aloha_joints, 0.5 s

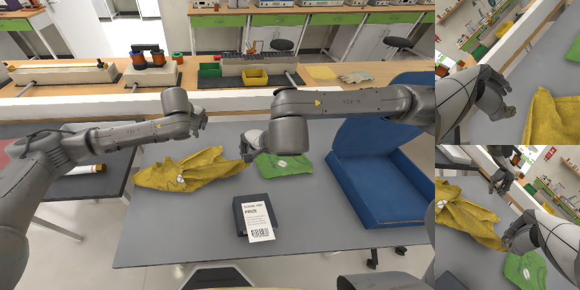R joints 71 61 -70 134 -131 76 -103, 477 -124 154, 0 0 -100, 97 26 0, 0, tips 19 53 131, 24 62 136, 6 57 134, -11 54 131. L joints 59 40 -66 112 37 -76 64, 649 45 126, 0 0 -100, -95 32 1, 34, tips 14 -25 134, 25 -76 135, 6 -76 135, -11 -76 131. Torso joints 728. Base. Head -3 49. Camera 134 -4 624, 66 -3 -75, -5 -100 0
[1.026, 0.692, -1.145, 1.958, 0.638, -1.321, 1.123, 0.33, 0.014, -0.025, 0.134, 0.025, -0.076, 0.135, 0.006, -0.076, 0.135, -0.011, -0.076, 0.131, 1.239, 1.070, -1.225, 2.332, -2.283, 1.334, -1.796, 0.00, 0.019, 0.053, 0.131, 0.024, 0.062, 0.136, 0.006, 0.057, 0.134, -0.011, 0.054, 0.131, 0.728, 0.000, 0.000, 0.000, -0.051, 0.850]

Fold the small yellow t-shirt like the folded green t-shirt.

[1.023, 0.593, -1.195, 1.870, 0.590, -1.274, 1.101, 0.33, 0.015, -0.025, 0.134, 0.025, -0.076, 0.135, 0.006, -0.076, 0.135, -0.011, -0.076, 0.131, 1.240, 1.070, -1.225, 2.332, -2.283, 1.334, -1.796, 0.00, 0.022, 0.081, 0.114, 0.021, 0.038, 0.124, 0.006, 0.048, 0.129, -0.011, 0.054, 0.131, 0.728, 0.000, 0.000, 0.000, -0.051, 0.849]
